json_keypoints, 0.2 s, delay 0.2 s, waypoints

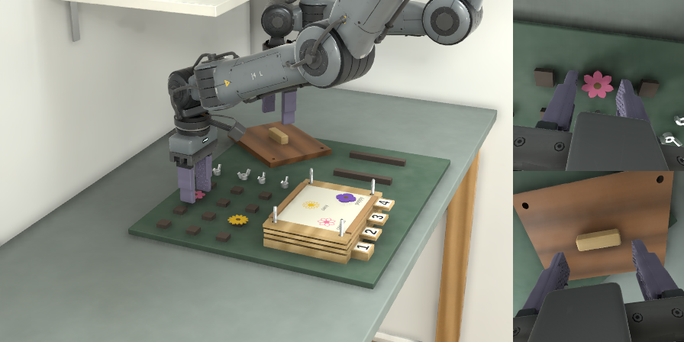R 488 -246 90, 0 0 -100, 80 -60 0, 74. L 525 64 32, 0 0 -100, -6 -100 0, 47. Base. Camera -207 1351 737, 39 -83 -41, -91 -42 -1
{"right": {"points": [487.7, -246.5, 209.6, 450.3, -218.0, 89.5, 526.1, -274.2, 89.6]}, "left": {"points": [524.6, 64.7, 151.6, 522.8, 30.9, 31.7, 526.9, 97.6, 31.4]}, "base": [0.0, 0.0, 0.000]}

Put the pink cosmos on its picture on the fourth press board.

{"right": {"points": [487.5, -246.7, 209.8, 450.1, -218.2, 89.8, 525.9, -274.4, 89.9]}, "left": {"points": [519.7, 65.9, 157.6, 518.2, 39.0, 37.7, 521.5, 91.8, 37.5]}, "base": [-0.1, -0.1, 0.000]}
